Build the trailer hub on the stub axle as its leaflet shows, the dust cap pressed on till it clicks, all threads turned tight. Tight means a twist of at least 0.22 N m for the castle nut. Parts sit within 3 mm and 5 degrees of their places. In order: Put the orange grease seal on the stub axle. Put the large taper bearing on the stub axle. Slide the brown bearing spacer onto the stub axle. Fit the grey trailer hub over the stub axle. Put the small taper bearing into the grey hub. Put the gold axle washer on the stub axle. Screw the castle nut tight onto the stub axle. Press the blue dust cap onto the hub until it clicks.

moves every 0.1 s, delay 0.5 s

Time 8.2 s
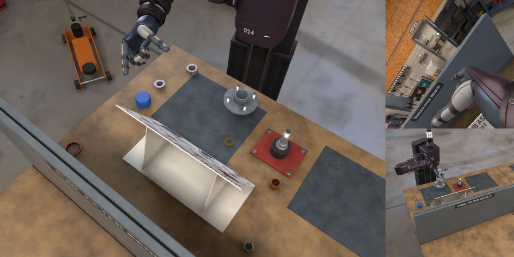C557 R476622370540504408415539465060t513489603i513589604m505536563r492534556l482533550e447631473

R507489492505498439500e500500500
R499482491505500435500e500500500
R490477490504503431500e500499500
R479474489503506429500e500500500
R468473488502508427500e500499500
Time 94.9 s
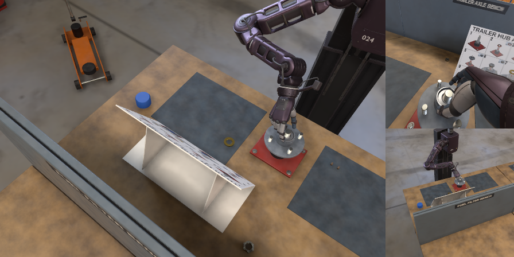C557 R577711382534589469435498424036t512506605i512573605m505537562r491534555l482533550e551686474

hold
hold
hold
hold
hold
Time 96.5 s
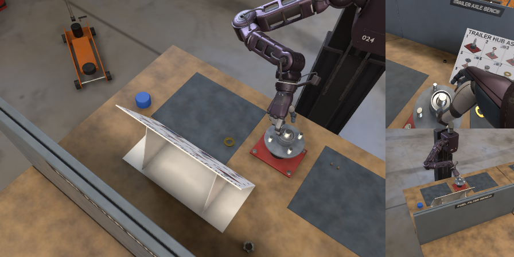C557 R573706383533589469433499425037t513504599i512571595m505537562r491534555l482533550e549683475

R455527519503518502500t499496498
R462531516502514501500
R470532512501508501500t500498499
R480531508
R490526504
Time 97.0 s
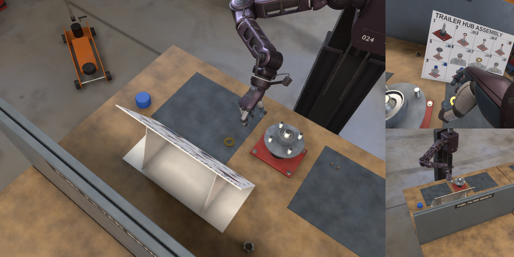C557 R549712393522591465416500446022t513515593i514563592m505537562r491534555l482533549e547675487

R497516502
hold
hold
hold
R501500499
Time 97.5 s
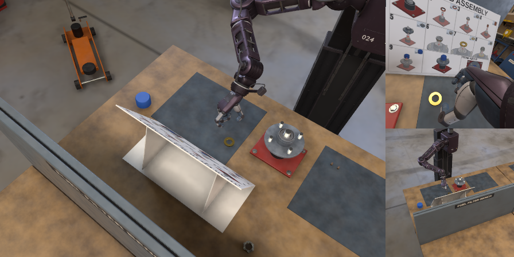C557 R533727399516592464408500460030t513510591i513569591m505537562r491534555l482533550e548674491

hold
hold
hold
R502506495
R503513490
R504521485
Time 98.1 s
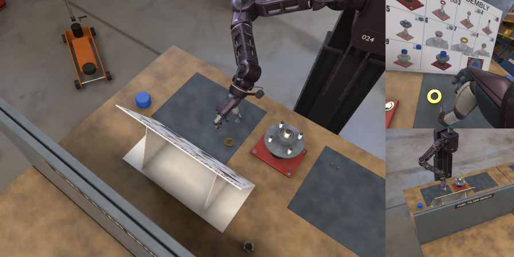C557 R533730400515592464408500461030t513510591i513569591m505537562r491534555l482533550e548676491

R504524483
R504524485
R504520489
R502517494500501501500
R502515497
R501510499
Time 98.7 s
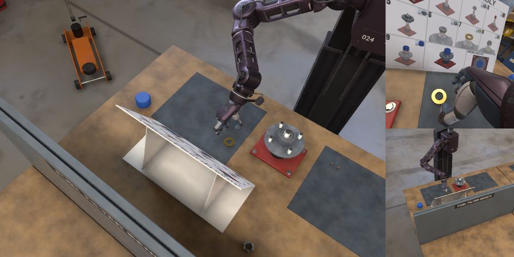C557 R533736396516592464408500460030t513510591i513569591m505537562r491534555l482533550e550682488

hold
hold
R501505499
hold
R501504499t500505500i501495500
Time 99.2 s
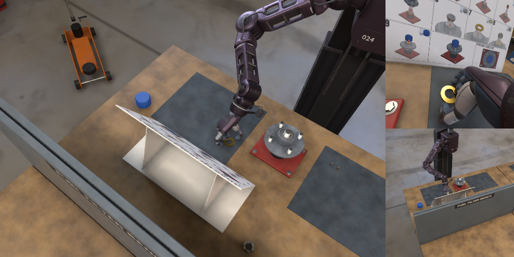C557 R534744392515592464408499461030t513510591i513569591m505537562r491534555l482533550e554690483

R501503499
R501502499
Rt499505500i500495500
Rt500505500i500495500
R500502499500500500500
Rt500504500i500501500
Rt499500500i500499500
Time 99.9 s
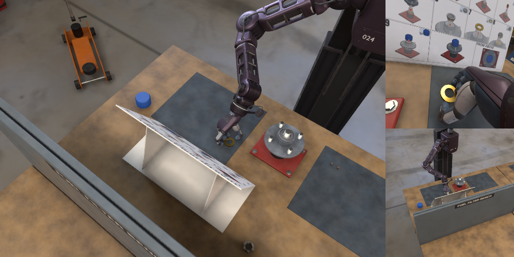C557 R534744392515592464408500461027t514511591i514565591m505537562r491534555l482533550e554690483

Rt499502500i500496499m500500499r500500499l501500499
Rt499503500i501495499m500500497r500500497l501500498
R500501500t499504500
Ri501495499m500500497l500500498
Rm500500497r500500498l500500498
Rr500500498
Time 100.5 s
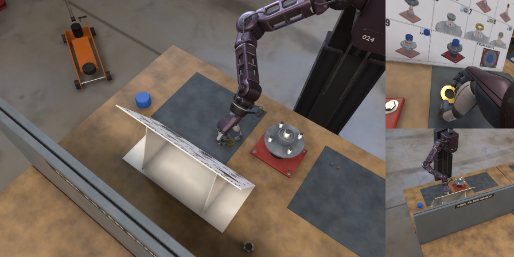C557 R534745392515592464408500461022t514514590i514561591m505537562r491534555l482533550e554690483

R500498500m500500497r500500498l501500498
R500492499
R501482499m500500498r500501498l500501498
R503471499t499502499i500496499e490484503
R509459499t500501499i500497499m500500501
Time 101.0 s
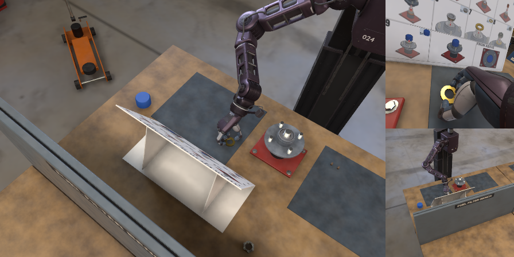C557 R534744392515592464408500461021t514515591i514560591m505537558r491534552l482533547e554690483

R515451498r500501501l500500501
R523451497500497500500
R528456496500494500500m500500501
R532465495501489500500i501496499
R534471495501484500500t500502499
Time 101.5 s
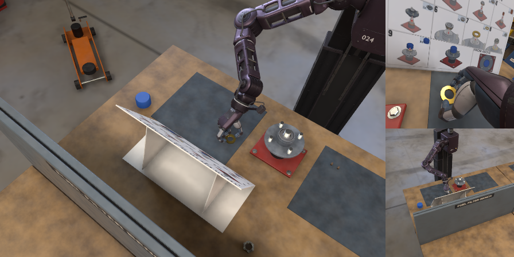C557 R535737391515592464408500461021t514515591i514560592m505537555r492534549l482534545e552688484

R538475494500481500500t500504499i501494499m500500499r500500499l501500499
R541478493500480499500
R544481493500481499500m500500498
R544484493500482499500t500504498r500501499
R536488494500486500500
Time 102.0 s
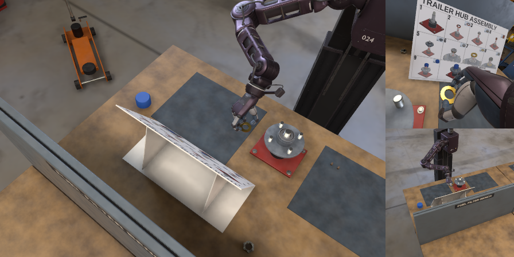C557 R546716390518592466412500453021t514515591i514560592m505537557r492535550l482534546e548680484

R525492496500491500500t500503498i501495498
R514497498500495500500i500495498m500500501
Rt499502499r500499501
Rm500500502l500500501
R501499500
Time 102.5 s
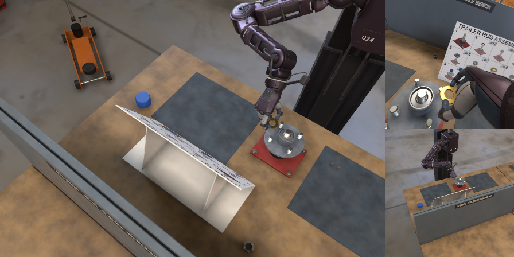C557 R566707387528592473431500428020t514516591i514560593m505537555r492535549l482534545e547679480

hold
hold
hold
R506501495501500502500e499498491
R511503491503500505500e499499481
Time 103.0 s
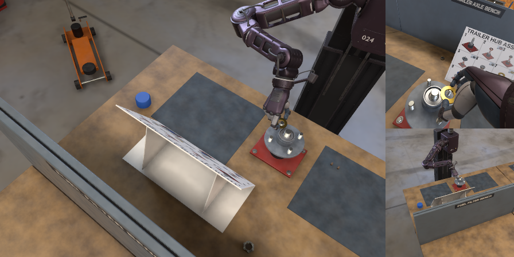C557 R571706386529592475436500424020t514516591i514561593m505537556r492535550l482534545e548680477

R515504487504500508500e501501473
R516505487504500509500e501500472
R512507490e501499480
R508509495501500503500e500498490
R503510499e499498499
R502510500e499498501
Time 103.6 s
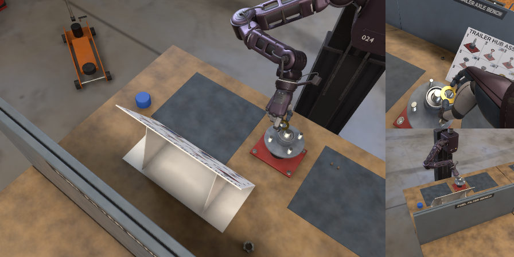C557 R573706384526594477435499424020t514516591i514561593m505537557r492535550l482534546e547680474

R501511500e499498502
R500513500e500499503
R500510500e500499502
R500507500
hold
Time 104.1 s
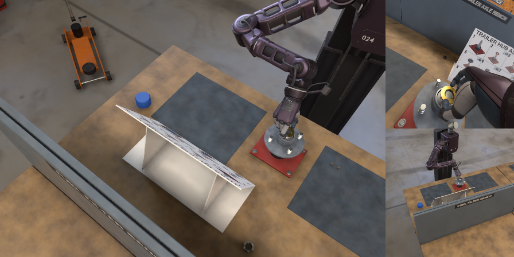C557 R577710381519596480436496424020t514516591i514560592m505537557r492535550l482534546e548680465

Rt500503500i500496499
Ri501496499m500500499
Rt501504499i501495498r500501499l500500499
Ri501494498m500500498
Rl500501499
